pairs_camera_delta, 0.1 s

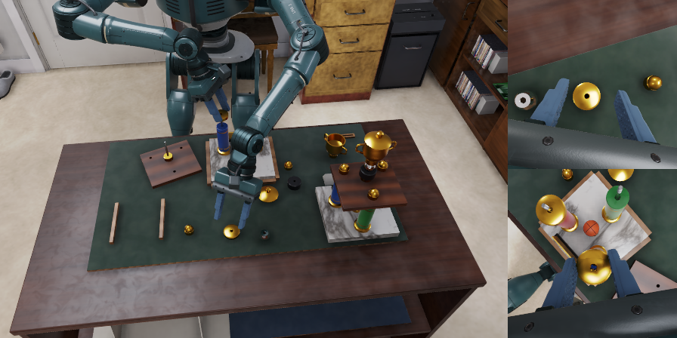R -90 -157 1116, 34 73 60, -39 69 -61, 38. L -60 126 1017, -22 92 33, -91 -31 28, 57. Base. Camera 925, -1 -66 -76

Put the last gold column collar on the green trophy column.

R: position x=+1 y=+6 z=+4 rotation rx=-0.2 ry=+0.1 rz=+0.0 grip=-10 | L: position x=+0 y=+0 z=+0 | base forward=+0 left=+0 turn_left=+0.0
